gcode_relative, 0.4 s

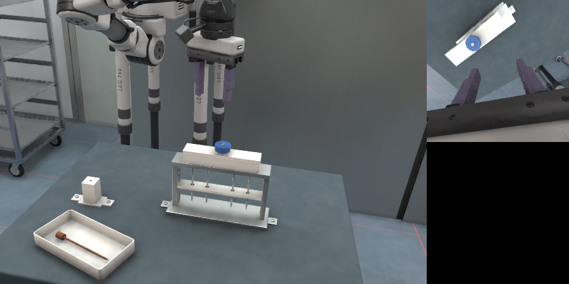R 615 342 279, 1 0 -100, -29 -96 -1, 60. Base. Camera 1385 561 562, -86 -24 -45, -29 96 5

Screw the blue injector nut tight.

M2
